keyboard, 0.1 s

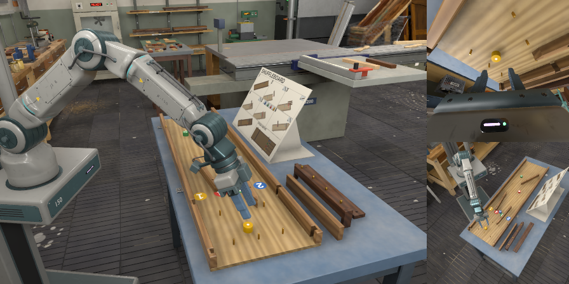R 72 489 657, 41 90 -14, 32 0 95, 46. Base. Camera 1419, -1 42 91, 100 3 0

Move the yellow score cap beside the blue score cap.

-
